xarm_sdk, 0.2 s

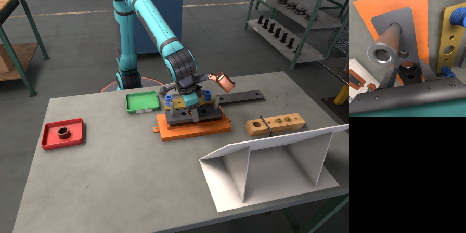R 617 412 70, -7 25 -97, -96 -29 0, 58. Camera 1274 381 668, -72 -5 -69, -8 100 1
arm.set_servo_cartesian([617.2, 412.2, 70.1, 179.9, 14.9, -73.3])
arm.set_gripper_position(448)

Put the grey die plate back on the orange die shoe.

arm.set_servo_cartesian([616.7, 411.6, 56.6, 179.9, 15.0, -73.4])
arm.set_gripper_position(370)
